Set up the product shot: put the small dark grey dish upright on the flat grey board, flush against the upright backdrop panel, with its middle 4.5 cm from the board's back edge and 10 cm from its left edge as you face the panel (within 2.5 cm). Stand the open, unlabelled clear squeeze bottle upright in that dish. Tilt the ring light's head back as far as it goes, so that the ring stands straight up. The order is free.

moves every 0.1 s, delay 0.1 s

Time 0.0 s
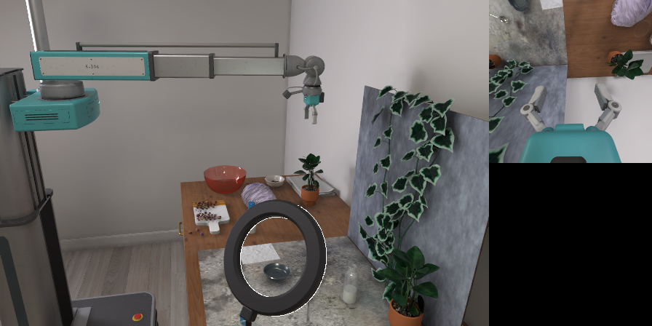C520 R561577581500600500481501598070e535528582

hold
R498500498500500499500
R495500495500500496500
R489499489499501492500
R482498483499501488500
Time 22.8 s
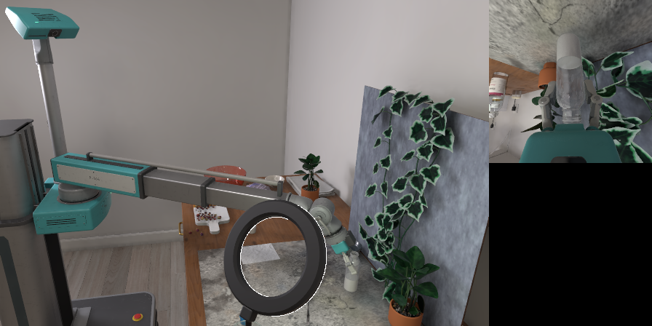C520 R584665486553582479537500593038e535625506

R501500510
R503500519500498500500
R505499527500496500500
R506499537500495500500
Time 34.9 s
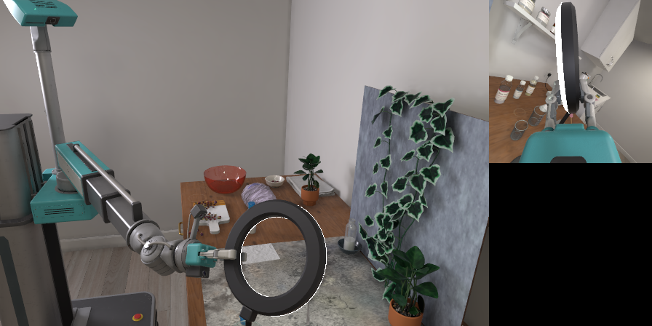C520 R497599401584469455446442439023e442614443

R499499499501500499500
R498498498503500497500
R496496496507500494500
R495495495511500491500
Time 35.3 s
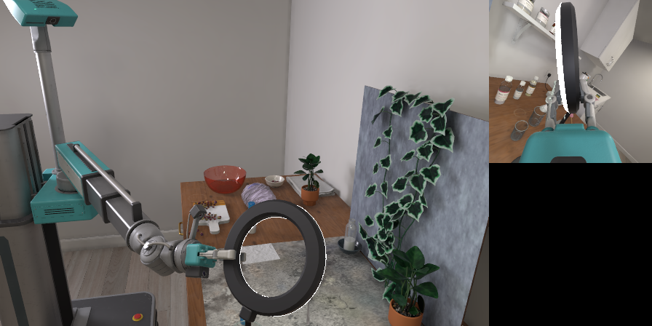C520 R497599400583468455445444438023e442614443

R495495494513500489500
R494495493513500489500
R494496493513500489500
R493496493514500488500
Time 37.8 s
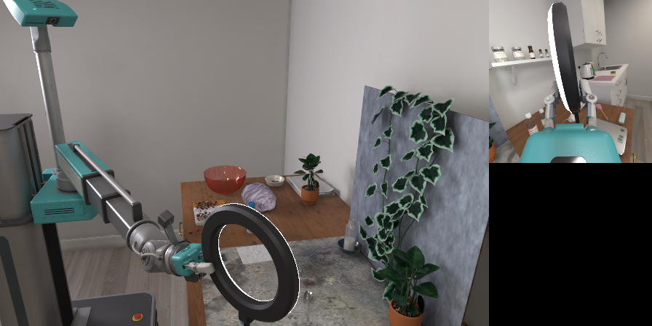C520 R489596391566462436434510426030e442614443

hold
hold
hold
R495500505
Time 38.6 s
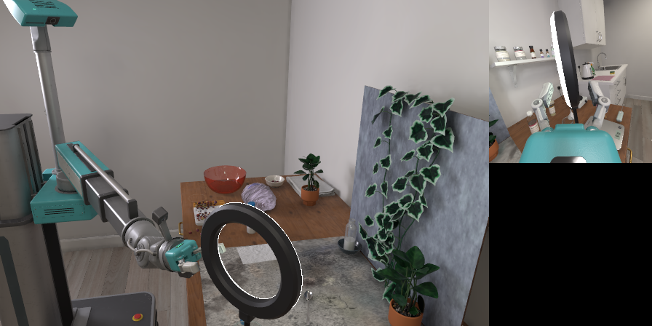C520 R484596396566462436434510426056e437614448

R467499530500500500507
R475500523
R484500515
R492500506
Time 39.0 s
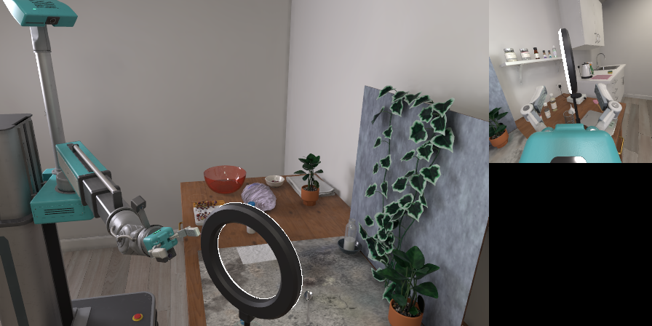C520 R470595408566462436434510426070e424614460

hold
hold
hold
hold
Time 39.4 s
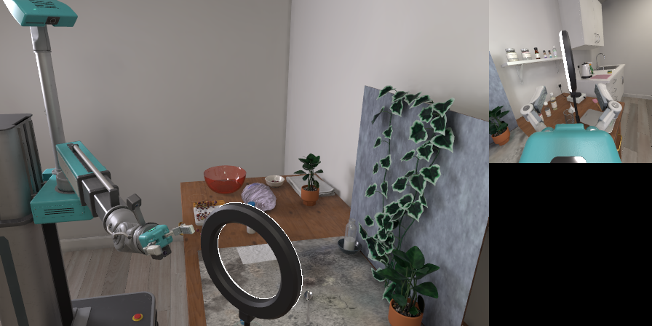C520 R468595409566462436434510426070e422614462

hold
hold
hold
hold
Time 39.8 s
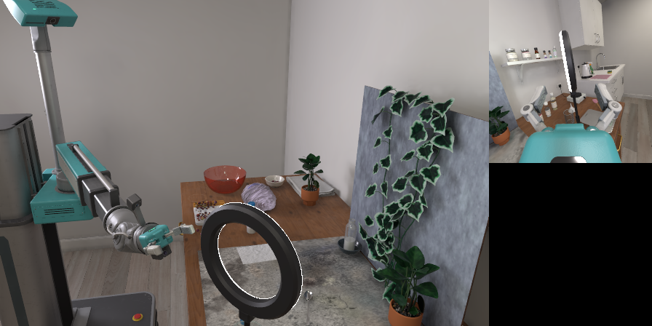C520 R468595409566462436434510426070e422614462

hold
hold
hold
hold
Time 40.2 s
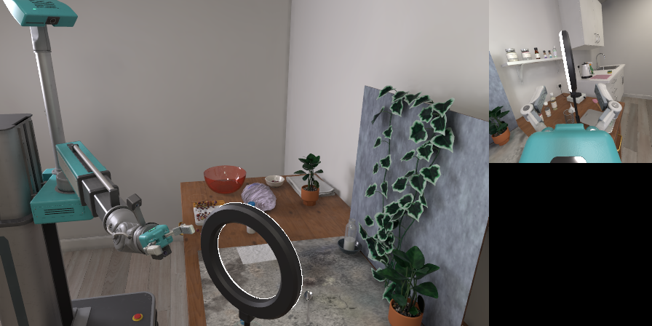C520 R468595409566462436434510426070e422614462

done
